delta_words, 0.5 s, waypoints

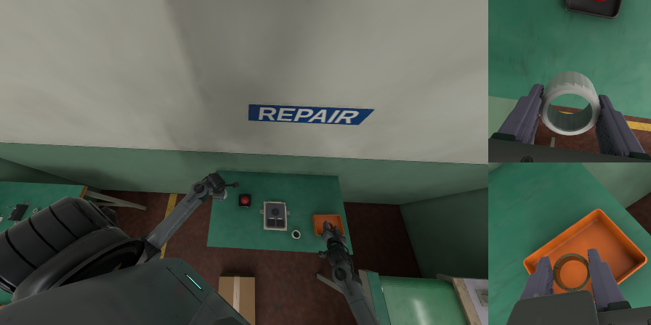R 452 917 39, 32 72 61, 89 0 -47, 42. L -125 901 210, 0 100 0, -7 0 -100, 58. Base. Camera 1004, 0 91 40, 100 0 0

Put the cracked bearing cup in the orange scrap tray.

R right 16 down 1 near 5 tipaway 0 close 10 L right 1 close 9 B500500500
